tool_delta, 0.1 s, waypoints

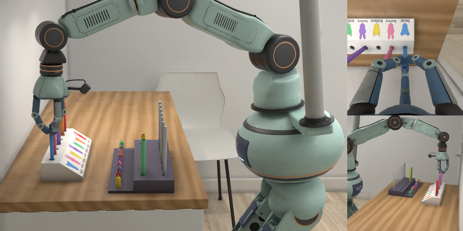R -321 419 1415, -3 100 0, -44 -2 -90, 5, tips 0 -10 145, 9 5 146, -10 5 146. Base. Camera 558, 0 26 97, 100 -2 0

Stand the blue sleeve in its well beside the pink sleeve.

R500500506500500500495t500509496i488497494m513491492 B500500500
